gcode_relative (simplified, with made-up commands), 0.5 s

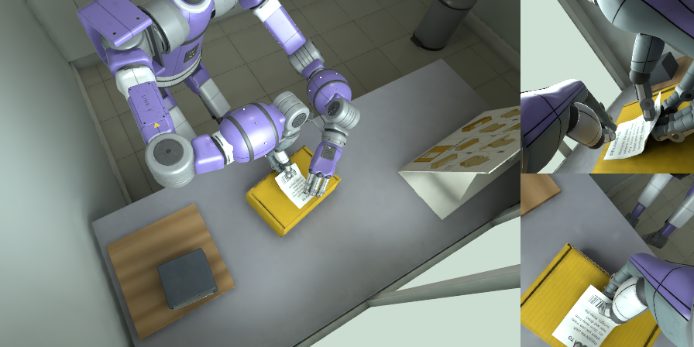R 504 -82 99, 67 -10 -74, -75 -5 -66, 0, tips 15 40 124, 21 52 125, 3 50 125, -13 47 122. L 580 -77 103, 18 -48 -86, -31 80 -52, 0, tips 15 -41 124, 21 -51 126, 4 -49 125, -12 -51 122. Base. Camera 689 -430 935, -26 32 -91, 74 67 3

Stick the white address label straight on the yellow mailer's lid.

T2 G91 G1 X-1.8 Y-8.7 Z-19.7 A-0.6 B-0.3 C0.0 S0.0
T2 M100 (thumb) 1.1 -6.0 -2.2
T2 M100 (index) -0.3 3.8 -1.8
T2 M100 (middle) 0.0 1.1 -0.8
